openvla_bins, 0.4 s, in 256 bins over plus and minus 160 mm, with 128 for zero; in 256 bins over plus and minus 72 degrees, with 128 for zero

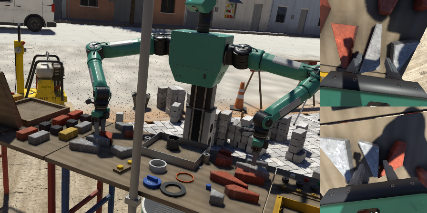R -324 130 1744, -10 95 29, 38 -23 90, 50. L 462 262 1578, -9 95 29, 44 -23 87, 61. Base. Camera 748, 9 -95 -30

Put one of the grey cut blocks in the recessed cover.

127 128 128 128 128 128 116 127 130 129 128 128 128 141 128 128 128
